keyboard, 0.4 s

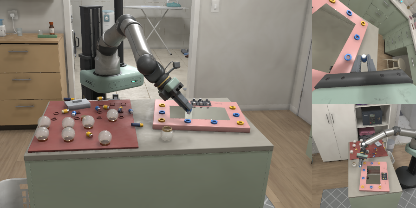R 133 464 1199, 71 68 -18, 31 -54 -79, 16. Base. Camera 563, 1 35 94, 100 -3 0

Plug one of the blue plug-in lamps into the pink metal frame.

> d73 f7 w23 i24 e11 l12 x16
